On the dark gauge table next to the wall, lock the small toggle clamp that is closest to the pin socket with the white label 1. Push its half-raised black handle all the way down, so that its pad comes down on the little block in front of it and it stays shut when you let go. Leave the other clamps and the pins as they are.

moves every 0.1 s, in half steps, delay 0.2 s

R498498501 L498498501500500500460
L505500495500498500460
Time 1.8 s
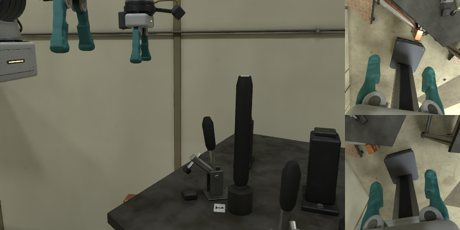C513 R466505373500600500483500402072e400410371 L485513440500600500482500402072e424413452

L519504486498496499460
L540510472495494497460
L561516458492490494460
L576522445492486492468
L586526438490482493500
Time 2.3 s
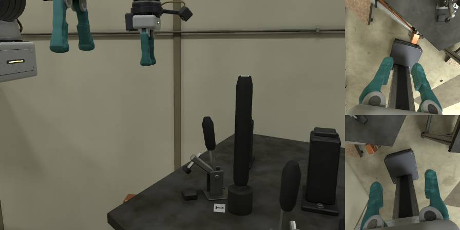C513 R466505373500600500483500402072e400410371 L490515436501600498486498401032e428414451

L590528435487482491500
L592530435487482491500
L589534433489482491500
L587538432489482491500
L576544431489482489500
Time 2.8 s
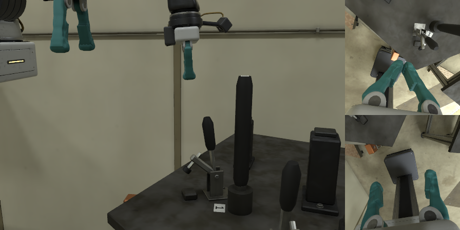C513 R466505373500600500483500402072e400410371 L513522420507599490500490401000e444427445

L561550435489484489500
L538554444489486491500
L515554456492490494500
L500548469495494495500
L491540482
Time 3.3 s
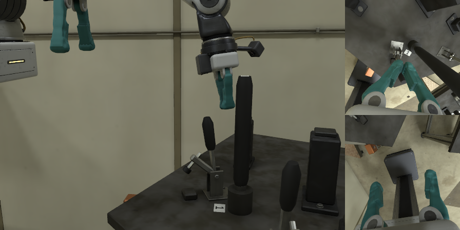C513 R466505373500600500483500402072e400410371 L529537403515597483514481403000e456447436

L490524493
L493510498
L498500501499500498500
hold
hold
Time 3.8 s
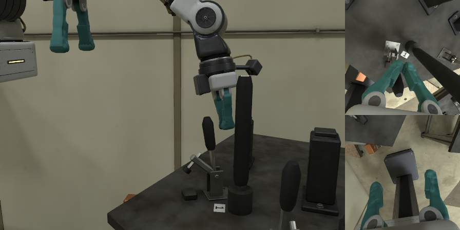C513 R466505373500600500483500402072e400410371 L528543401517597482514479403000e457450435

hold
hold
L496496501
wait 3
L485496500
L472494497
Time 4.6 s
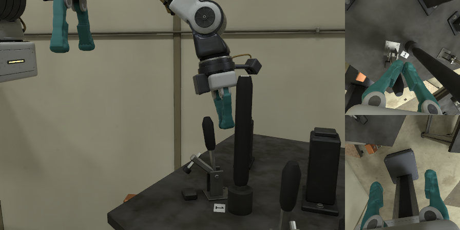C513 R466505373500600500483500402072e400410371 L527542401517597482514479403000e457449435

L463494494
L461498494
L461500494
L461502494
L461506494
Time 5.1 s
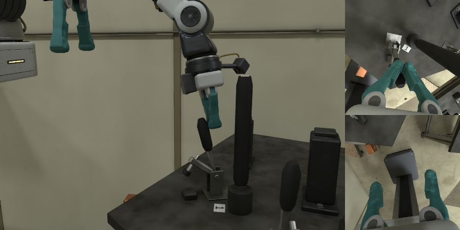C513 R466505373500600500483500402072e400410371 L520542400517597482514479403000e454445435

L463508494
L465510495
L463512494
L460516492
L459518493
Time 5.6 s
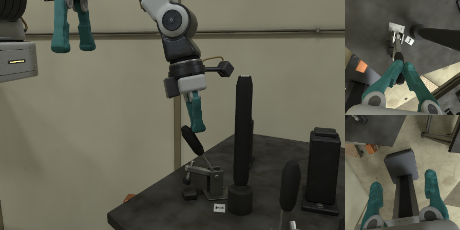C513 R467505373500600500483500402072e400410371 L513543399518597482514479403000e451440434

L459520493
L460520492
R496498499 L467516493
hold
hold
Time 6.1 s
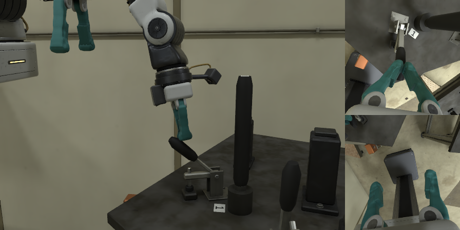C513 R466505373500600500482500402072e400410371 L507547398519597482514479403000e450439432

L491494498
L494476500501500502540
R496498499 L493446506501500502540
L492418517500500500540
L485410521500500500540
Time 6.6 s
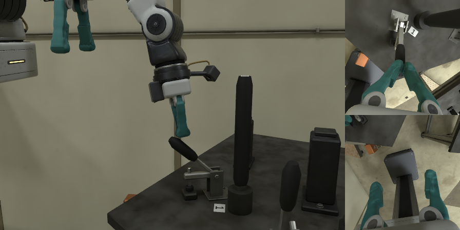C513 R466505373500600500482500402072e400410371 L506544398517597482515479403000e449438433

L481414520500500500540
L483430515501500502540
L488452510501500502532
L493476506
hold
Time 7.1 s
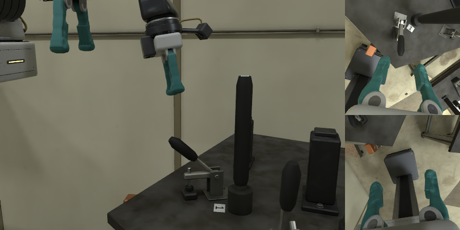C513 R466505373500600500483500402072e400410371 L503523402517597482514479403061e438424439

hold
hold
hold
hold
hold
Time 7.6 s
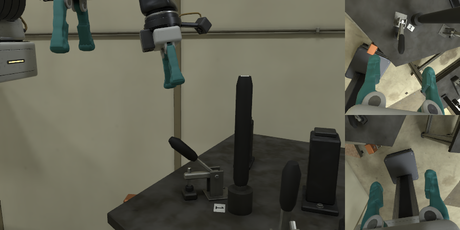C513 R466505373500600500483500402072e400410371 L503522402517597482515479403072e438424439

hold
hold
hold
hold
hold
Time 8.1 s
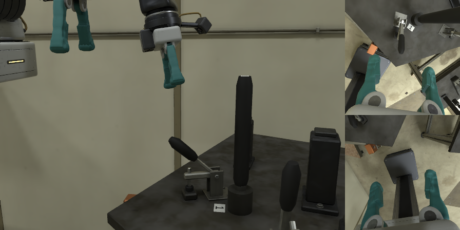C513 R466505373500600500483500402072e400410371 L503522402517597482515479403072e438424439

done
